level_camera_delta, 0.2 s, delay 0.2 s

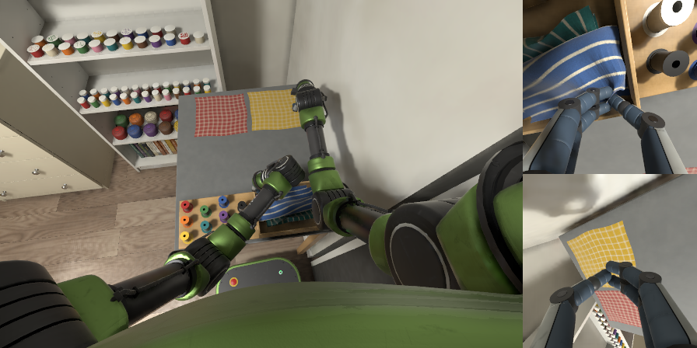R 147 734 679, -6 91 41, -14 40 -91, 0, tips 0 -7 142, 12 3 146, -12 3 146. L 13 839 323, 0 100 0, -98 0 20, 0, tips 0 6 146, 12 -5 147, -12 -4 146. Base. Camera 907, 0 90 44, 100 0 0

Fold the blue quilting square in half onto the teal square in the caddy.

Rt500516492i500487493m500487493 L503502499t500468478i500527485m500524486 B500500500
